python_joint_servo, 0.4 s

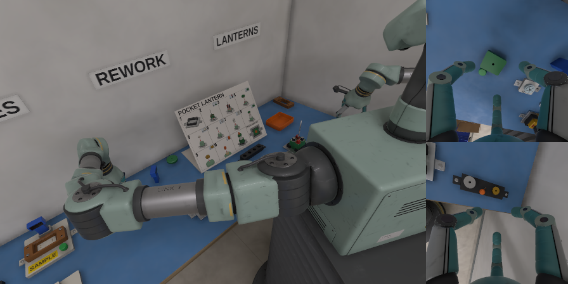R joints 88 66 -92 122 -146 96 -72, 496 -353 152, 41 -12 -90, 15 -97 20, 59, tips 0 -38 147, 32 19 147, -33 19 147. L joints 74 85 -83 74 -118 93 -54, 379 668 92, 5 4 -100, 96 -27 3, 87, tips 0 52 147, 45 -25 147, -45 -26 147. Torso joints 361. Base. Camera -198 376 717, 77 -12 -63, -23 -97 -10
right.servo_j([1.542, 1.153, -1.602, 2.130, -2.549, 1.680, -1.250])
right.gripper.move(0.059)
right.move_thumb(0.000, -0.038, 0.147)
right.move_index(0.032, 0.019, 0.147)
right.move_middle(-0.033, 0.019, 0.147)
left.servo_j([1.297, 1.484, -1.452, 1.299, -2.066, 1.625, -0.946])
left.gripper.move(0.087)
left.move_thumb(0.000, 0.052, 0.147)
left.move_index(0.045, -0.025, 0.147)
left.move_middle(-0.045, -0.026, 0.147)
torso.move(0.361)
base.move(0.000, 0.000, 0.000)

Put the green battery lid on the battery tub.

right.servo_j([1.508, 1.140, -1.585, 2.025, -2.528, 1.637, -1.213])
right.move_middle(-0.033, 0.018, 0.146)
left.servo_j([1.305, 1.431, -1.566, 1.166, -1.962, 1.564, -1.004])
left.gripper.move(0.088)
left.move_index(0.045, -0.026, 0.147)
left.move_middle(-0.045, -0.026, 0.146)
torso.move(0.363)
base.move(0.000, 0.000, -0.001)
